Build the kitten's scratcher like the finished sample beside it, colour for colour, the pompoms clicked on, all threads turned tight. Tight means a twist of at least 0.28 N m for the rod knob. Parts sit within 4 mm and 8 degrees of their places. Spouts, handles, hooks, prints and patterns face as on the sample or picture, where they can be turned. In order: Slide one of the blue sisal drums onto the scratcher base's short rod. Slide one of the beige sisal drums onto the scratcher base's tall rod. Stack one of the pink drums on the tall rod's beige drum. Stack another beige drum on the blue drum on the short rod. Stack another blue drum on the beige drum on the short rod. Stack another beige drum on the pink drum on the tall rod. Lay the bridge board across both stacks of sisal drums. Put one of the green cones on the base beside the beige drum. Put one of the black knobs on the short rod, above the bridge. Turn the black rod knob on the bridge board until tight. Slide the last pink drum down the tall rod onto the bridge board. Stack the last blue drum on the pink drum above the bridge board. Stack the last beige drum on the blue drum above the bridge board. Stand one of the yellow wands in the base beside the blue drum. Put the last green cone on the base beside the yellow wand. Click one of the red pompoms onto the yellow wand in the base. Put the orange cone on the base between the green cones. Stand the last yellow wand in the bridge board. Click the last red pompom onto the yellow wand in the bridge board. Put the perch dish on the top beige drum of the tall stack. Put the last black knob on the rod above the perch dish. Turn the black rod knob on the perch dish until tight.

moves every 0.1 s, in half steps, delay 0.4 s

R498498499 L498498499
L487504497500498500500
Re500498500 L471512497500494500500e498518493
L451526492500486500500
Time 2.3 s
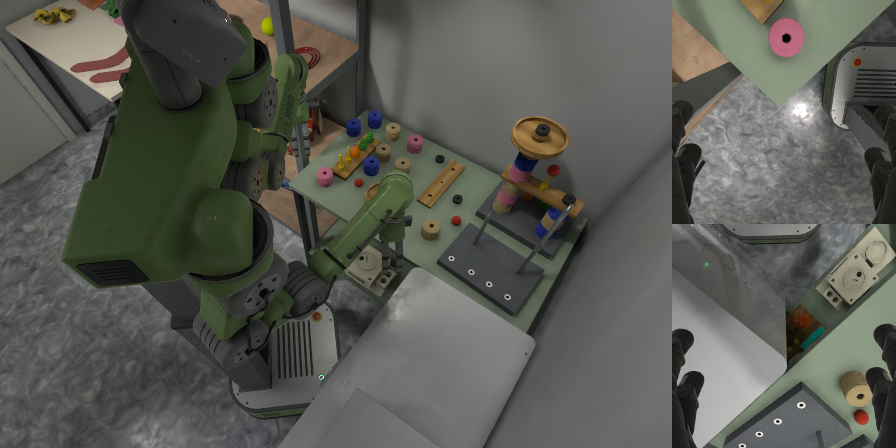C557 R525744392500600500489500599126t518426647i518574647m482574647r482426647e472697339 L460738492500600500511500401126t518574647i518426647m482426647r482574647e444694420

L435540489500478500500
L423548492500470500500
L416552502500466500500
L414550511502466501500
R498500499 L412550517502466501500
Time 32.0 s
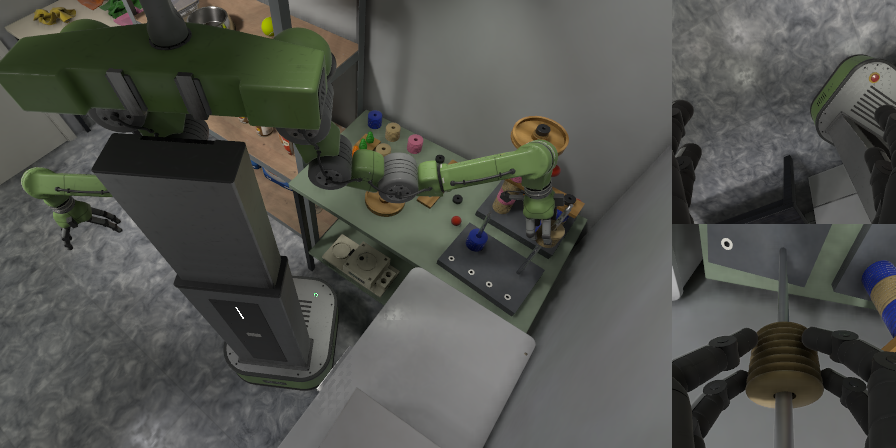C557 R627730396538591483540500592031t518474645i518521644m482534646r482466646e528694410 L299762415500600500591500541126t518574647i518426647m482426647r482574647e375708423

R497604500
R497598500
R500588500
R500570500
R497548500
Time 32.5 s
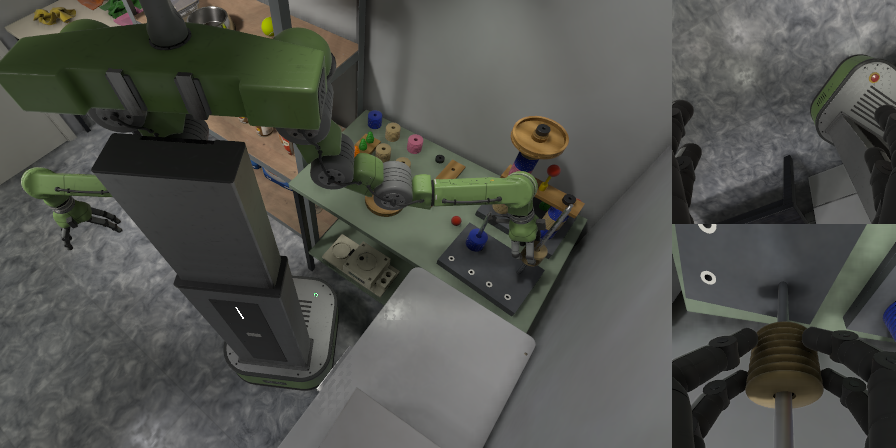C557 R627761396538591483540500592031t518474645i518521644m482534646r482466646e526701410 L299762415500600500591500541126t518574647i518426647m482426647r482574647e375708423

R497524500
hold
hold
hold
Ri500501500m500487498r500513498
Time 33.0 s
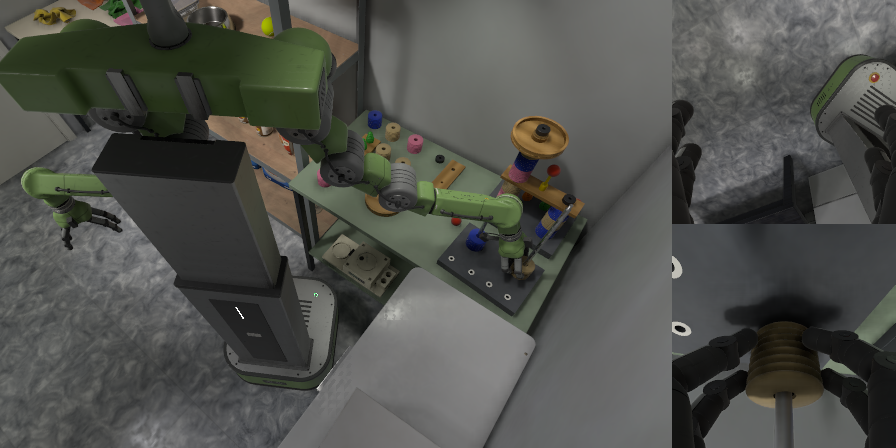C557 R627781396538591483540500592031t518474645i518521644m482534646r482466646e529702410 L299762415500600500591500541126t518574647i518426647m482426647r482574647e375708423

R500498500t500496501i500506502m500492499r500508499
Rt500489502i500514503m500501500r500499500
Rt500486502i500518503m500506501r500494501
Ri500514501m500507501r500494501
Rr500495500
Rm500502500r500498500
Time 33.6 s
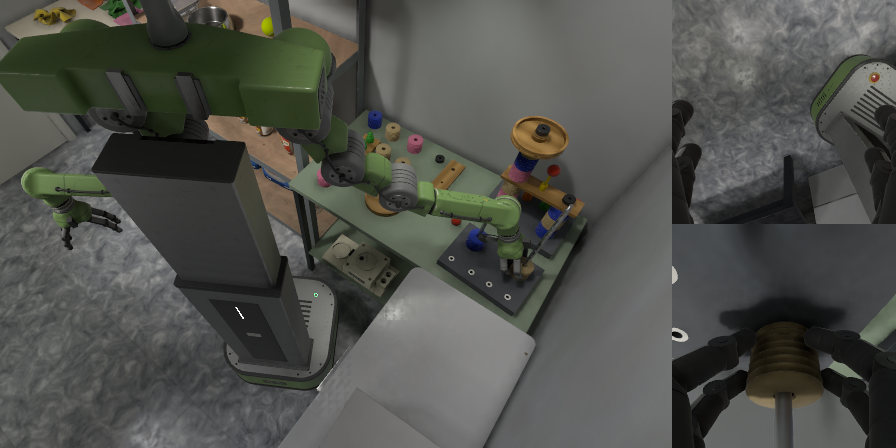C557 R627783396539590483540500592037t518472645i518524645m482534646r482465646e529702410 L299762415500600500591500541126t518574647i518426647m482426647r482574647e375708423

hold
R497496500
R496494499
hold
hold
hold
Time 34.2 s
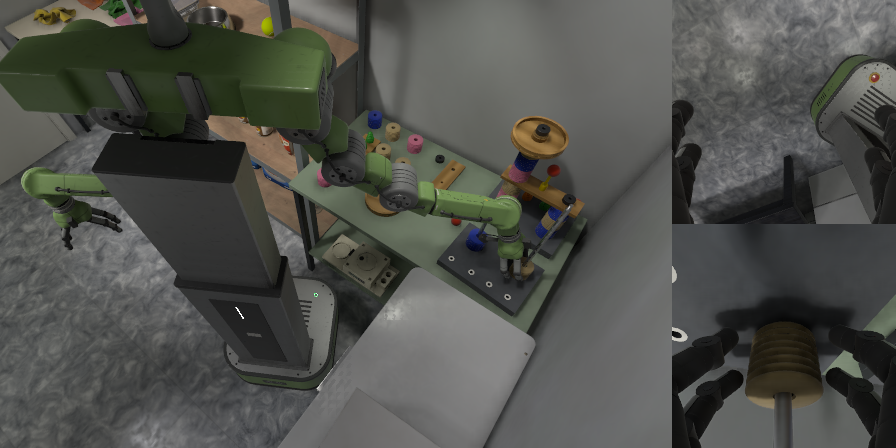C557 R627783396539591483540500592065t518460647i518541647m482541647r482459647e530702410 L299762415500600500591500541126t518574647i518426647m482426647r482574647e375708423

R492482503
R482460508500498500500
R473436516500496500500
R469420524500492500500
R472408539500484500500
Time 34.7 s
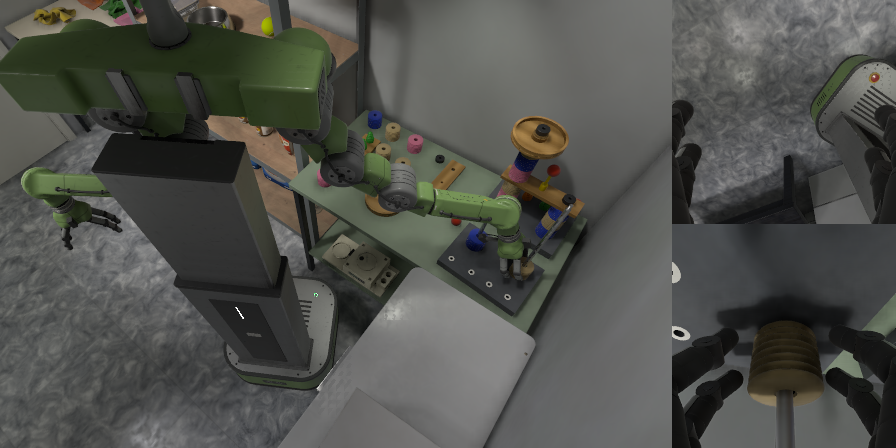C557 R627782396539590483540500592065t518460647i518541647m482541647r482459647e529702410 L299762415500600500591500541126t518574647i518426647m482426647r482574647e375708423

R477404554500478500500
R481410568500474500500
R483420578500474500500
R483430588502472501500
R481436597500472503500
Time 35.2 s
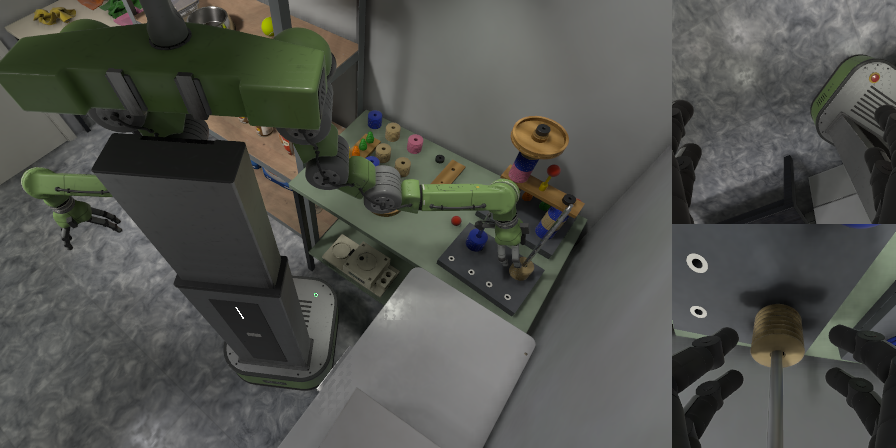C557 R621766401540590485534500594065t518460647i518541647m482541647r482459647e519706412 L299762415500600500591500541126t518574647i518426647m482426647r482574647e375708423

R477446601500472503500
R474456604500474500500
R470468606500474500500
R469478607502472501500
R464488606502472501500
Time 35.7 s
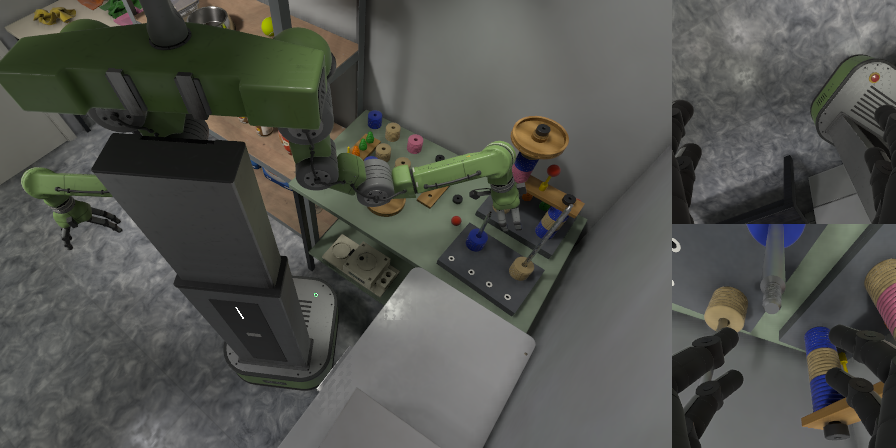C557 R616746422542590495512500599065t518460647i518541647m482541647r482459647e515704417 L299762415500600500591500541126t518574647i518426647m482426647r482574647e375708423

R461494607502472501500
R457504605500474500500
R456510604500474500500
R453518602502472501500
R451522600503472500500
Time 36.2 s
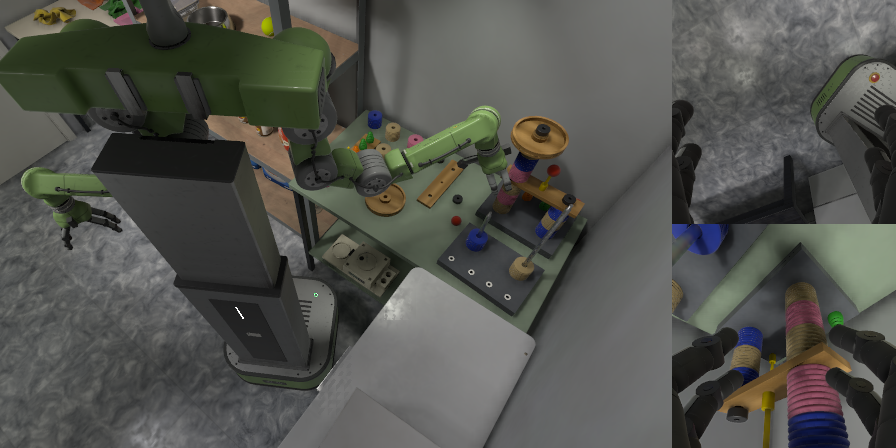C557 R609739449542591505488500599065t518460647i518541647m482541647r482459647e512703424 L299762415500600500591500541126t518574647i518426647m482426647r482574647e375708423

R449530596503472500500
R449534593501474498500
R448538592502474501500
R446542591502474501500
R444546587502476501500
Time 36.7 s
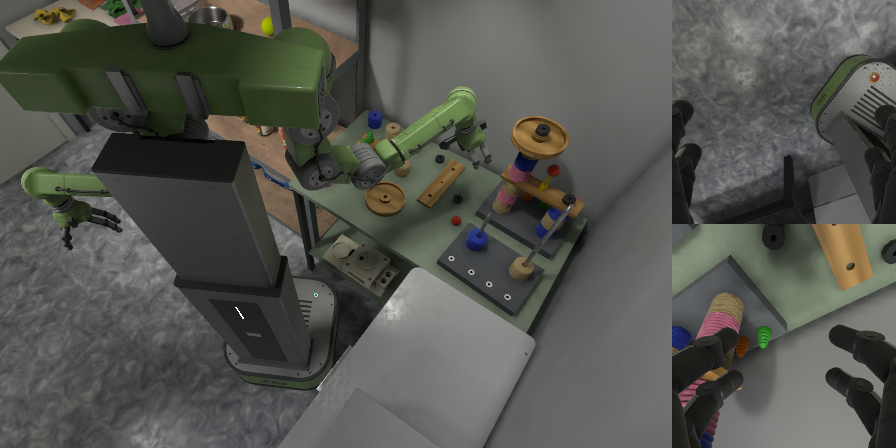C557 R597742476540591515465500594065t518460647i518541647m482541647r482459647e508705430 L299762416500600500591500541126t518574647i518426647m482426647r482574647e375708423

R441552584500480500500
R443554582501488498500
R442556580
R442558577
R442562574
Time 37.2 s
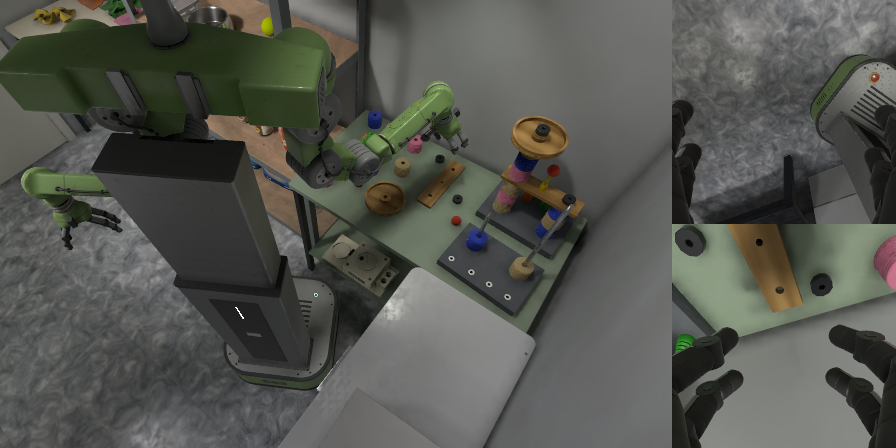C557 R584753500535591523445500583065t518460647i518541647m482541647r482459647e504707436 L299762416500600500591500541126t518574647i518426647m482426647r482574647e375708423

R446564567
R451564558
R461554543
R474542528
R488522511
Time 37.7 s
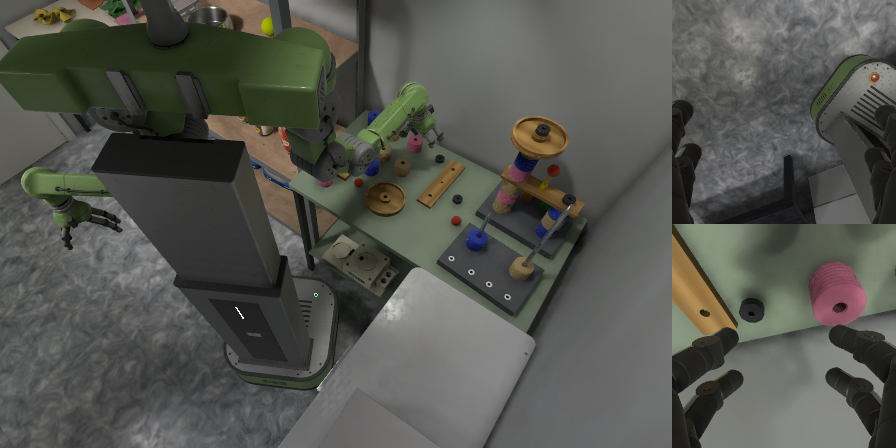C557 R569768521534591525440501580065t518460647i518541647m482541647r482459647e501708444 L299762416500600500591500541126t518574647i518426647m482426647r482574647e375708423

R496508502
hold
hold
hold
hold
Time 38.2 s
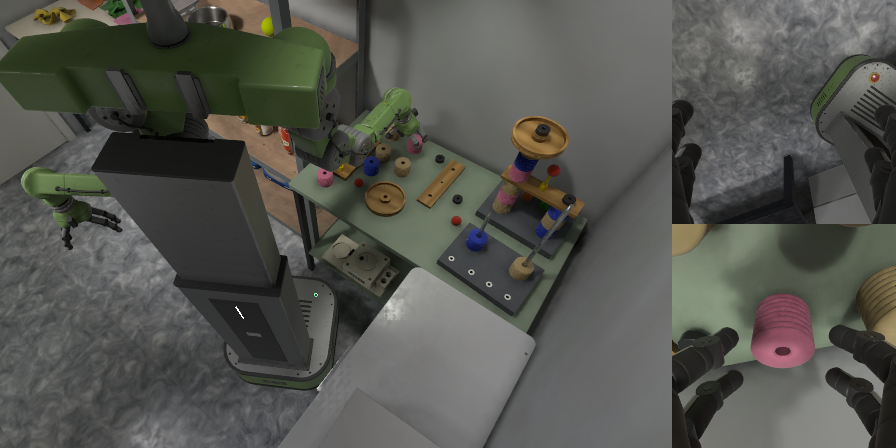C557 R560780532535591525441501580065t518460647i518541647m482541647r482459647e500707451 L299762416500600500591500541126t518574647i518426647m482426647r482574647e375708423

R503500497
hold
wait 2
R500518497
R500538497
R500548497
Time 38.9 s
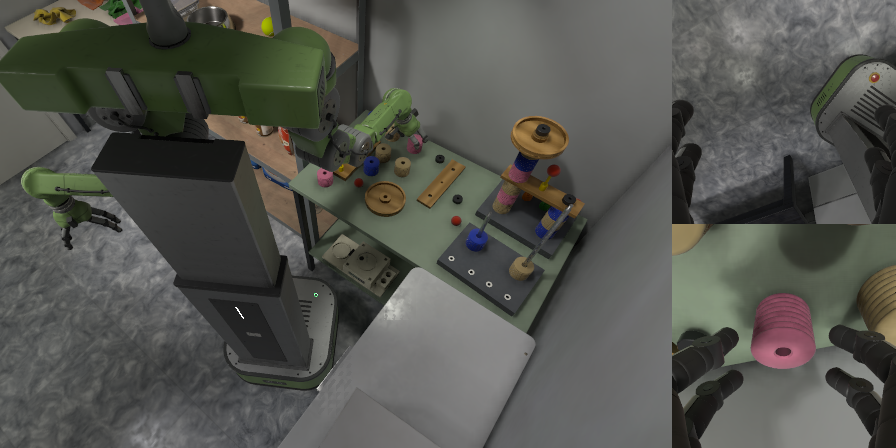C557 R560781531534590525440500580065t518460647i518541647m482541647r482459647e500707451 L299762416500600500591500541126t518574647i518426647m482426647r482574647e375708423

R500540500
R498524499
hold
hold
R500498497
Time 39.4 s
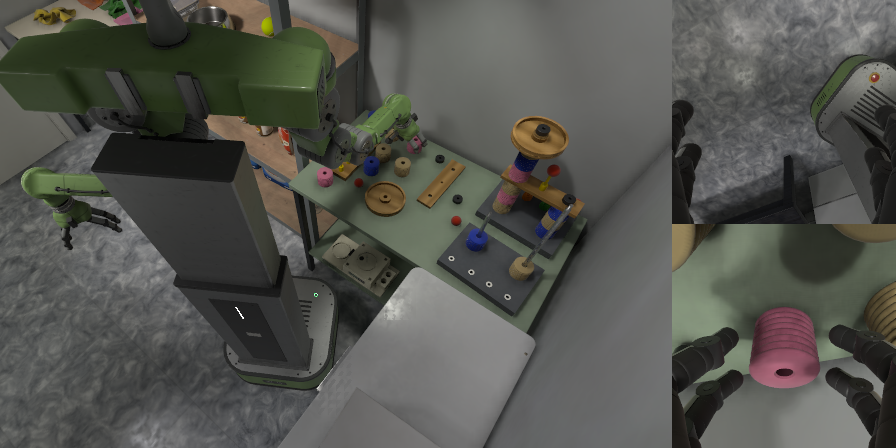C557 R560787531534591525440500580065t518460647i518541647m482541647r482459647e501707453 L299762416500600500591500541126t518574647i518426647m482426647r482574647e375708423

Rt500503500i500497500m500497500r500503500
Rt500508500i500492500m500492500r500508500
R501502498t500512500i500488500m500488500r500512500
Rt500501500i500498500m500498500r500502500
Rt500503499i500495499m500494499r500506499
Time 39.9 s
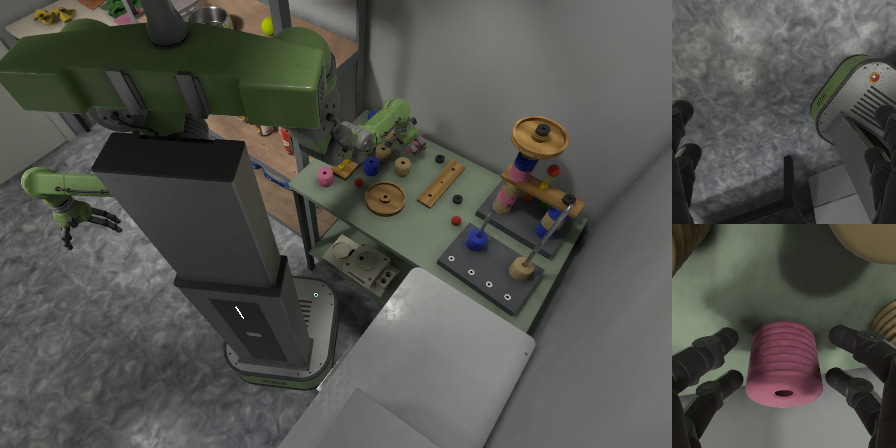C557 R560790531534590525440500580065t518460647i518541647m482541647r482459647e501706454 L299762416500600500591500541126t518574647i518426647m482426647r482574647e375708423

Rt500506498i500491498m500488497r500512497
Rt500510498i500486497m500484497r500516497
R498498499m500484497r500515497
R498494499t500503499i500495499m500485497r500515497
R500474494
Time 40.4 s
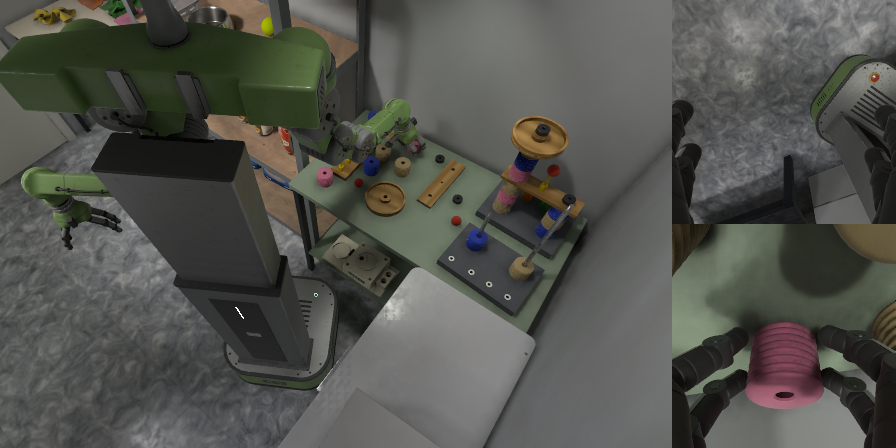C557 R561791531534590525441500580050t518467647i518533647m482535647r482465647e502706454 L299762416500600500591500541126t518574647i518426647m482426647r482574647e375708423

R503452484502502501500
R511440459502508501500
R518438433500512500500
R525438416500514500500
R527440410500514500500
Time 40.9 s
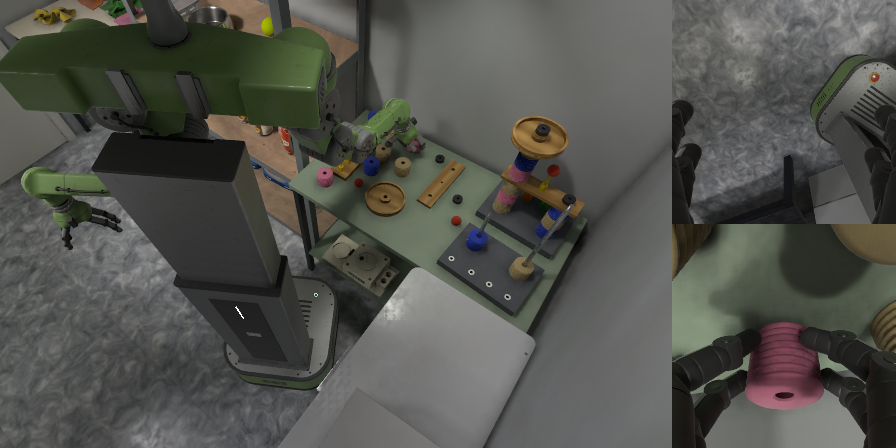C557 R560789531534590525440500580027t518477644i518520644m482534646r482466646e501707453 L299762416500600500591500541126t518574647i518426647m482426647r482574647e375708423

R530442410498516499500
R533440410498516499500
R534440411497516500500
R534440411499516502500
R534438411500516500500
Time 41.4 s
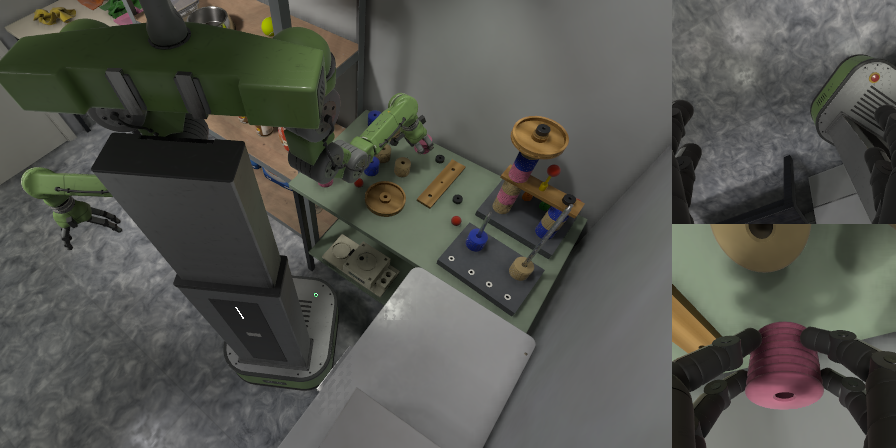C557 R565774515536590523448499585027t518477644i518520644m482534646r482466646e496712439 L299762415500600500591500541126t518574647i518426647m482426647r482574647e375708423

R537438411498516499500
R539438412498516499500
R537438413499516502500
R537436413499516502500
R539436415498516499500
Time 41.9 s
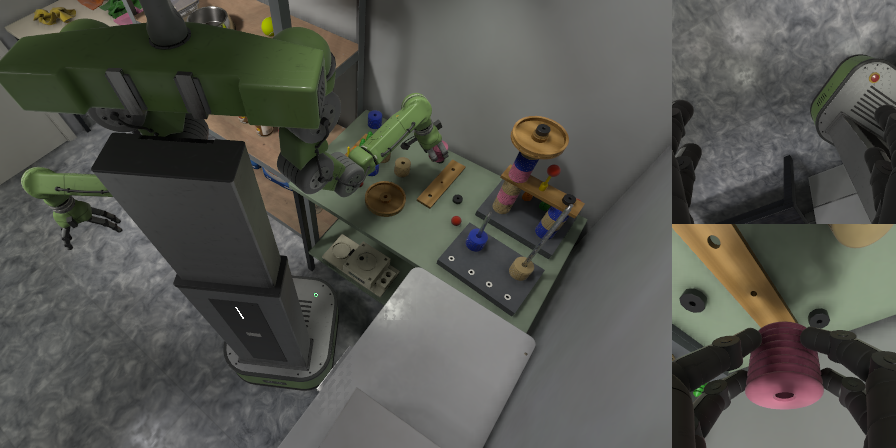C557 R573759492538591518460499592027t518477644i518520644m482534646r482466646e494712429 L299762416500600500591500541126t518574647i518426647m482426647r482574647e375708423

R542436414498516499500
R542436414498516499500
R540434416497516500500
R542434417499516502500
R543434419500516500500
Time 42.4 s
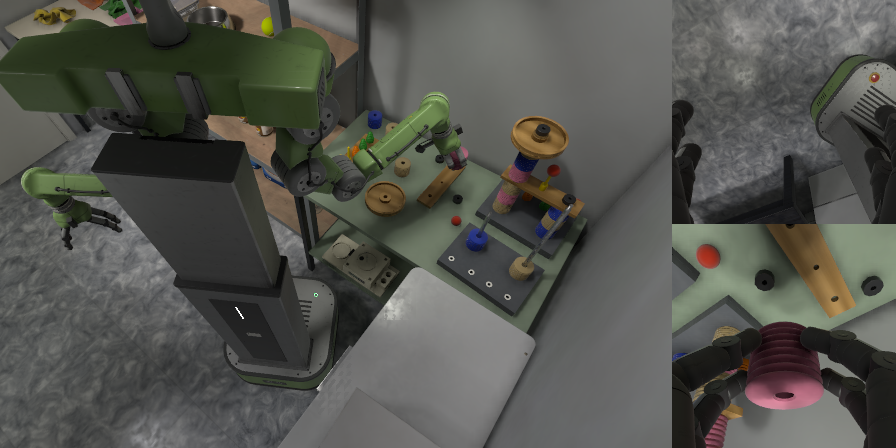C557 R583743471541591513473499596027t518477644i518520644m482534646r482466646e495710424 L299762416500600500591500541126t518574647i518426647m482426647r482574647e375708423

R543434419498516499500
R541434422497516500500
R542432420500516500500
R544434421500516500500
R544434421500516500500
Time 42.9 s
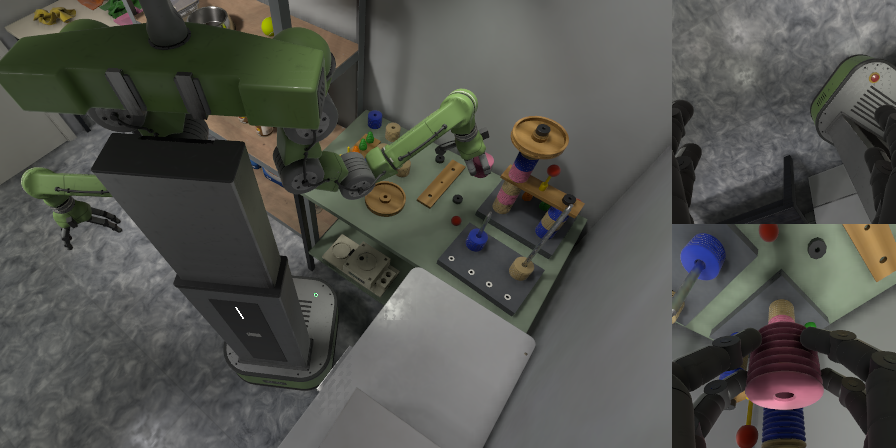C557 R594726449542591507486499599027t518477644i518520644m482534646r482466646e503704422 L299762415500600500591500541126t518574647i518426647m482426647r482574647e375708423

R544432424498516499500
R544432424498516499500
R545432423498516499500
R545432423500514500500
R548434423500514500500
